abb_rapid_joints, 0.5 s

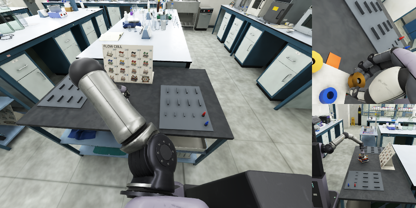R joints 129 32 -40 72 -19 -70 127, 303 -569 98, 0 -1 -100, -98 -21 0, 16, tips 10 24 104, 22 53 105, 4 53 105, -8 36 47. Torso joints 714. Base. Head -86 49. Camera 57 -80 604, 5 -66 -75, -100 -7 0
MoveAbsJ [128.6,32.3,-40.1,71.8,-19.5,-70.3,127.4], vmax, fine, tool0;
g_MoveTo 16.4;
Set_thumb [9.9,23.9,104.2];
Set_index [21.5,52.9,105.4];
Set_middle [4.5,52.8,104.8];
Set_ring [-8.5,36.4,46.6];
Set_torso [713.8];
Set_base [0.0,0.0,0.0];
Set_head [-85.9,48.8];

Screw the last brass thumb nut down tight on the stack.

MoveAbsJ [125.4,35.3,-39.4,64.5,-14.4,-78.3,132.4], vmax, fine, tool0;
g_MoveTo 1.5;
Set_thumb [22.3,55.0,90.6];
Set_index [17.5,36.0,98.4];
Set_middle [4.5,39.0,98.0];
Set_ring [-8.4,35.7,47.3];
Set_base [-0.1,-0.1,0.0];
Set_head [-85.8,48.8];
